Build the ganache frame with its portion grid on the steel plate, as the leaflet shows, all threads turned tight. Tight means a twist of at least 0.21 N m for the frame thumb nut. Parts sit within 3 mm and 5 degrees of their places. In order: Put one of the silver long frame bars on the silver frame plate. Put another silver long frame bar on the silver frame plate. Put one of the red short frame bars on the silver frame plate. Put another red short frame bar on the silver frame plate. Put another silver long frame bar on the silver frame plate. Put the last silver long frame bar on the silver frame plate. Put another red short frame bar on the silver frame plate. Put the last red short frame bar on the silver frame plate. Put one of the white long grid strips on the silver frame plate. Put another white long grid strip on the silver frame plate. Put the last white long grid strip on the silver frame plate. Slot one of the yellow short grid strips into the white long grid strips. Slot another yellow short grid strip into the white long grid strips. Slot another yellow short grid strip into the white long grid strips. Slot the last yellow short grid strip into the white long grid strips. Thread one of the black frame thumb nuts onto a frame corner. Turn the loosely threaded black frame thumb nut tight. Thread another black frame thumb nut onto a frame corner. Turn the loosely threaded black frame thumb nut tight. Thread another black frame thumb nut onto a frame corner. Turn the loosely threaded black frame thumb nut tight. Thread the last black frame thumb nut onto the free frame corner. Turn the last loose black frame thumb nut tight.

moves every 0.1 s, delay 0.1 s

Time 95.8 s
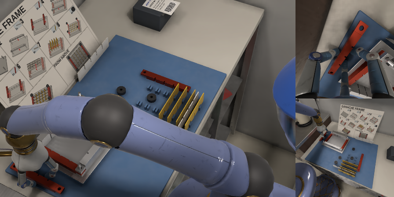C550 R419769402499600500548500588027t500478647i518511647m482511647e479662368

Rt500509494i490493493m510493493
Rt500515491i485489489m515488489
Rt500516492i488490492m512489492
R500498500t500516493i488490493m512490493
R500489500i492491494
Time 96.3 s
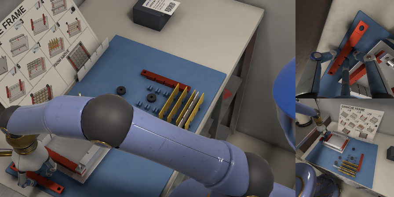C550 R419769402499600500548500588015t500479646i508509642m491509642e479662368

R501477501
R507464507499501500500
R514459515498502500500
R525470525498504501500
R531486532498505501500
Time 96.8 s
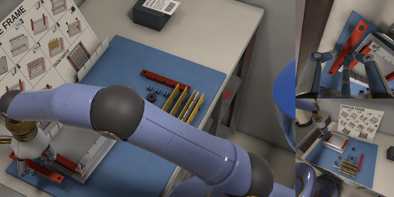C550 R422756405499600499549502587013t500479646i507509642m494509642e485655369

R526501527498503500500
R517507517499502500500
R508506507
R503502502
hold
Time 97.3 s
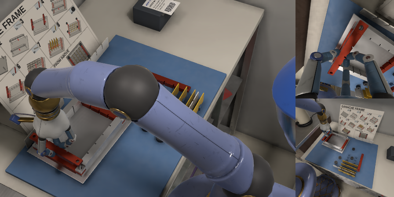C550 R433755415497600497554504584013t500479646i507509641m494509642e490650375

hold
R500500500
R500502500499500500500
R500504500
R500505500499499501500
R500505500
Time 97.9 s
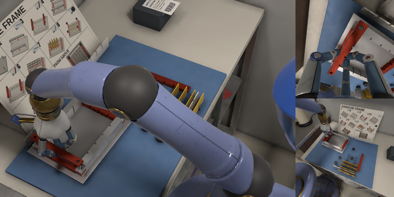C550 R433756416497600496554505584013t500479646i507509641m494509642e489651375

R501505500499500500500
R500505500
R500503500
hold
hold
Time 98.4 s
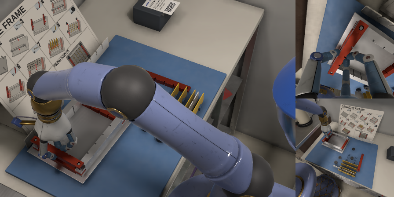C550 R433759416497600495553506585013t500479646i507509641m494509642e489652376

hold
R500501500
R500503500
R500504500
R500504500
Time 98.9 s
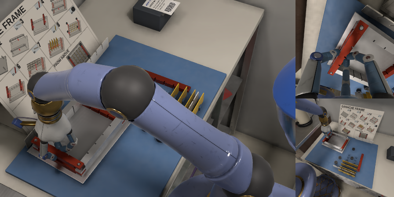C550 R433760415497600495553506585013t500479646i507509641m494509642e488653376

R501503500
R502502499
R502501500
R501501501
R500501502
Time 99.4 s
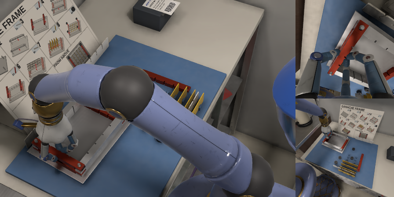C550 R434761416497600495553506585013t500478646i507509641m494509642e488653377

R499500501
R498500500
R499500498
R500501498
R500502499
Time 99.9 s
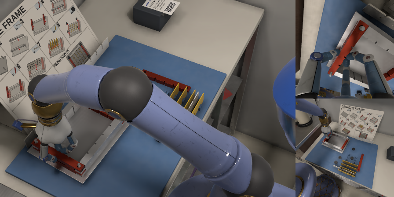C550 R433762415497600495553506584013t500479646i507509641m494509642e487653377

R500503500
R500502500
R500502500
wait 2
R500501500t500512495i495493497m505493496
R500500500t500504499i498498499m502497499
Rt500499500i501500500m499500500
Rt500499500i501501500m499501500
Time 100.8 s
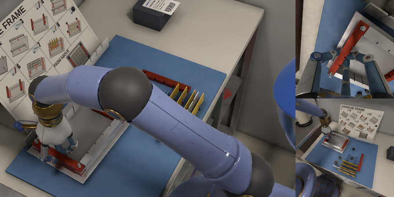C550 R433763415497600495553506585016t500477646i507510642m493510642e487654377

R501500500t500498500i502501500m498501500
R501498500t500498500i502501500m498501500
R500489501t500495500i507503501m492503501
R501478502t500498500i507501502m492502502
R507467506t500496500i511503503m488503503
R514461514t500498500i510502503m490502503
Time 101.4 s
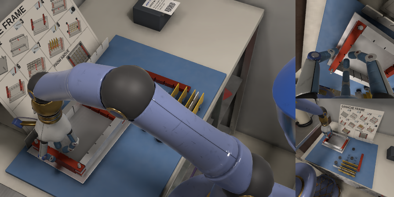C550 R434756416497600495553506585027t500473647i514512643m486513644e491650376

R527468527i509502503m492501502
R538481538501499499500m495501501
R544492543
R545497544501499499500
R545499545501498499500i501500500m499500501
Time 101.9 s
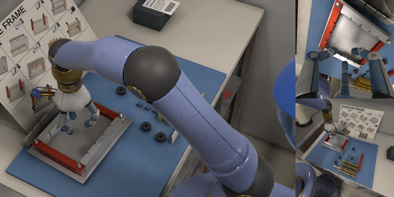C550 R452745433497600496552505585040t500471647i524514646m476515646e501643383

R545500544501498499500
R545500544i501500500
R545500544501499499500
R545499544501498499500
R544499544501498499500
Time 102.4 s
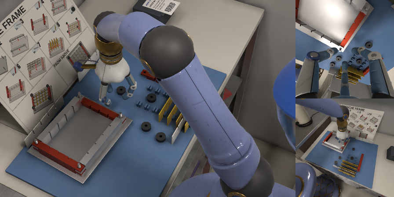C550 R474745454498600497550503586042t500471647i525514646m475515647e506643392

R544500545
R544501544502499499500
R544502544
R544506543502499499500
R536518535501499500500
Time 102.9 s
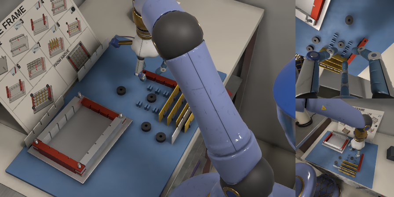C550 R500745480499600499548501588042t500471647i525514646m475515647e513649410

R526528524501499500500
R513529512
R504524504
R500514500
hold
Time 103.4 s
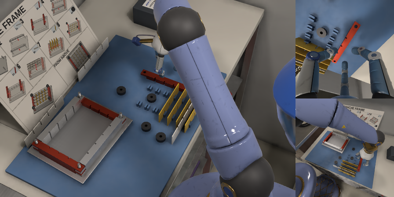C550 R509758489500600500547501588042t500471647i525514646m475515647e513656419

hold
hold
hold
R500506500
R500514500
R500519500
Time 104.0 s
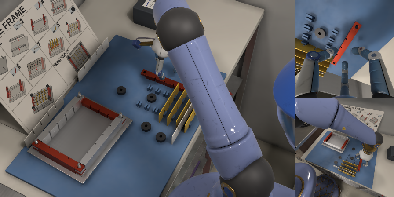C550 R509760489500600500547500588042t500471647i525514646m475515647e513657420

R500520500
R500516500
R500512500
R500507500
Rt500503500i498499500m503498500
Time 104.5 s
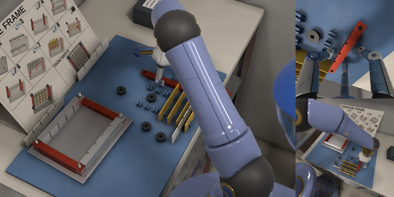C550 R509769489500600500547500588042t500471647i525514646m475515647e512660422

R500501500t500508500i493496500m508495500
Rt500512500i490494500m511493500
Rt500511500i490494500m507496500
Rt500504498i495497498m506496497
Rt500509494i490493493m511492492
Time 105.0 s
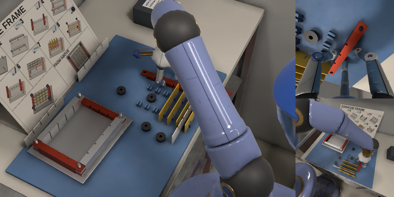C550 R509769489499600500547500588025t500479648i517511647m483511648e512660422

Rt500515491i485489489m518487488
Rt500516492i488490491m514489491
R500498500t500518492i492490495m508489495
R500490500t500517493i492491495m508490494e498496495
R500479500e500491491
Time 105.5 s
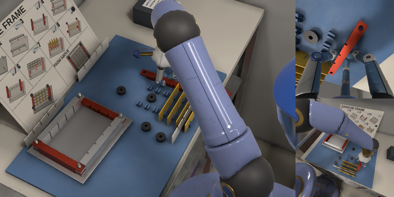C550 R509769489500600500547500588014t500479646i508509642m493509643e512660422

R500467500e503485487
R498459499
R484462490
R468473480499501500500t500517492i493490494m508489493
R457486473499502500500
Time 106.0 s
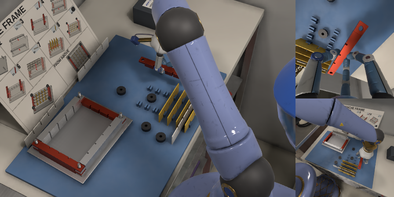C550 R505751486499600501547500588013t500479647i507509642m494509643e511652413

R452494470499503501500
R451498469498503501500
R450499468498503501500
R450499468i494489494m507488493
R451500469499502500500
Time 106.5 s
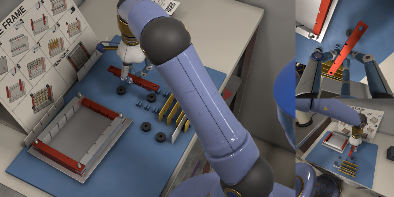C550 R479749471498600498551502586013t500479647i507509642m494509642e503650402

R456503472498502500500
R463508477499502501500
R476513485
R489515493
R497510498
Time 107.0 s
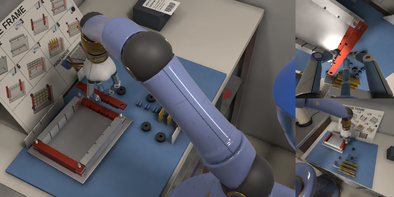C550 R460753459498600497554503584013t500479647i507509642m494509642e496653398

hold
hold
Ri495488495m506487494
R500500500499500500500
R500502500498500501500
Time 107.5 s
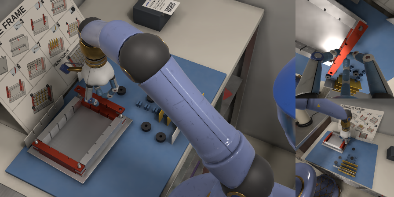C550 R460755459497600497554504584013t500479647i507509642m494509642e496654398

R500504500498500501500
R501505500
R500505500499499501500
R500505500
R500505500500500500500
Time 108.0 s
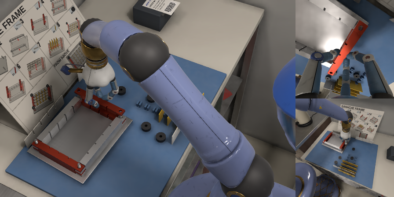C550 R460757458496600494553507585013t500479647i507509642m494509642e495655400

hold
hold
hold
R501501500t500517492i492491494m508490493
R500503500
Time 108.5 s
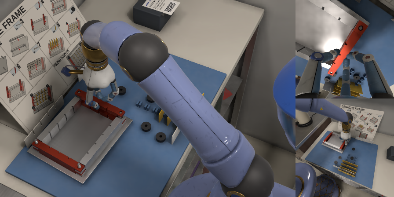C550 R460759458496600495553507584013t500479647i507509642m494509642e495655400

R500504500
R500504500
R500504500
R500503501
R499501501
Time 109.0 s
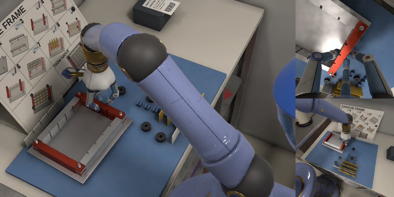C550 R460761459496600494553507584013t500479647i507509642m494509642e494656401

R500500499
R500500498
R502501499
hold
R502500501
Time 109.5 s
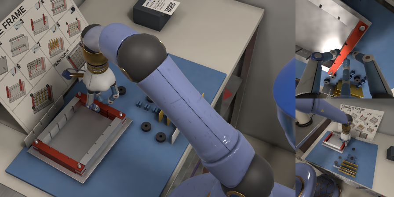C550 R460762458496600495553507584013t500479647i507509642m494509642e494656401

R501501502
R501502501
R500502501
R500503501
hold
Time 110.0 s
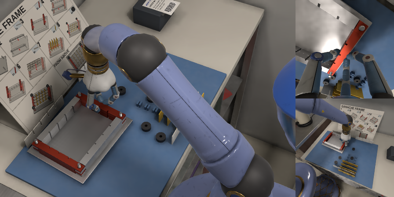C550 R460763459496600494553507584013t500479647i507509642m494509642e494657401

R501502500
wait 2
Rt500511495i495494496m505493496
R501501500t500503499i499499499m501498499
R501500501t500499500i501500500m499500500
Rt500499500i501501500m499501500
Rt500499500i502501500m498501500
R501498500t500499499i502501500m498501500
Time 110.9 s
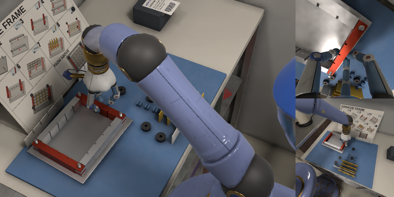C550 R460763459496600494553507584016t500476647i508510642m493510642e494657401

R500489500t500495500i509504502m491504502
R500478501t500501499i509500504m491500504
R499469507501497501500t500507499i503497502m498496502
R496466515502491502500t500514496i492492497m508491497
R493477530504477504500t500501500i502500501m498500501
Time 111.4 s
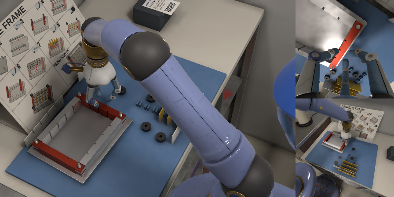C550 R460755460496600495552506585025t500476646i516511645m485510645e497654400

R491491543506464506500t500499500i502501501m497501501
R491500547508458506500t500497502i506503503m493504503
R492501544509457506500
R492500540509457505500
R492501539510456504500
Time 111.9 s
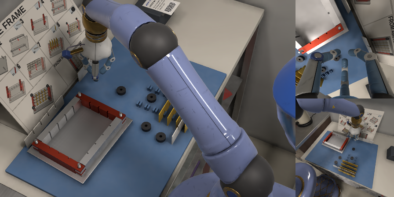C550 R456748482487599502485496599023t500480646i517510646m484510646e502661415

R492501540511457503500
R491501541512458503500
R491504543513461503500
R491508543512466503500
R494514531508478502500
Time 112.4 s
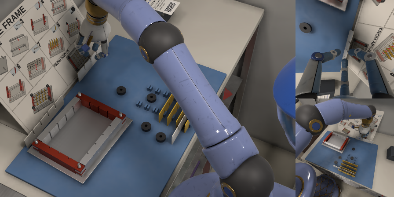C550 R451749504479597510422477559024t500480646i517510646m483510646e505678430

R497518516505491502500
R498512506
R499504502501499501500
hold
hold
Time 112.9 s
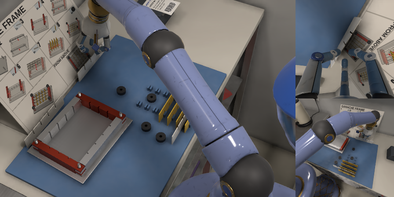C550 R450755511475596513415472545024t500480646i517510646m483510646e506684433

hold
hold
R500500499
hold
hold
hold
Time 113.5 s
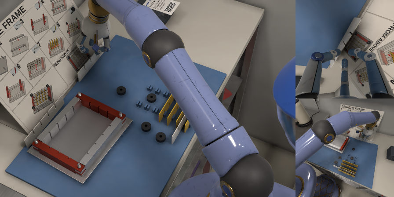C550 R450755511475596513415472545024t500480646i517510646m483510646e506684433

R500506499
R500513498
R500516499501501500500
R500515499
R500511500
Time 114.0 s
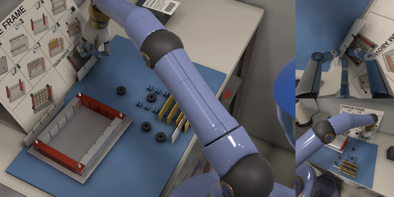C550 R450761510475596513416472546024t500480646i517510646m483510646e505684433

R500506500t500502500i498499500m502499500
Rt500505500i496498500m504498500
hold
R500500500t500505500i496498500m504497500
Rt500505500i496498500m504497500
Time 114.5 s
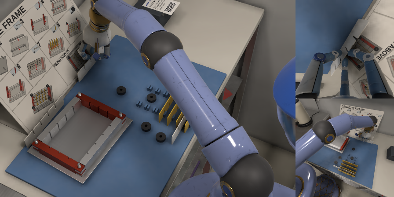C550 R450762510475596514416472546015t500485646i514508646m487508647e505685433

Rt500505500i496498500m504497500
Rt500505500i496498500m505498500
Rt500505500i496498500m505498500
Rt500499500i496497500m505497500
Ri495497500m505496500
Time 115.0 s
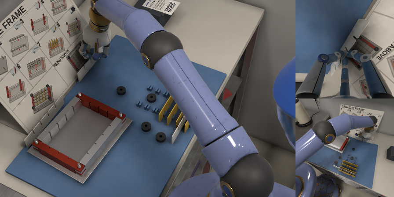C550 R450762510475596514416472546004t500490647i509506647m492506648e505685433

Rt500499499i495496499m504496499
Rt500505498i496497497m505497496
Rt500510496i492495494m509494493
Rt500514494i487493491m514492490
Ri487493491
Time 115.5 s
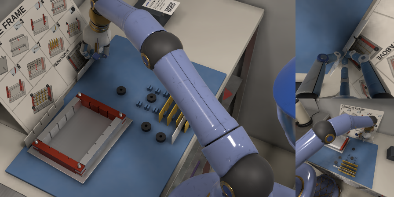C550 R450762510475596514416472546000t500490646i506504646m494504647e505685433

R500497500
R500494500
R500489500
R500487500
R500487500
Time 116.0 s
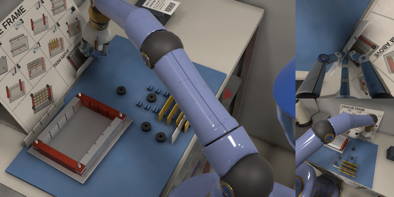C550 R450759510475596514416472546000t500491646i506504646m495504647e505683433

R500490500
R501494500
hold
R500500500
hold
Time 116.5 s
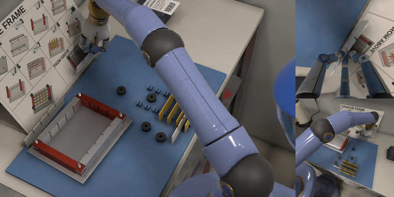C550 R450756510475596514416472546000t500491646i506504646m495504647e506682432

R500498500
R500490500
R500480497
R498473485499500499500
R495471471498500497500
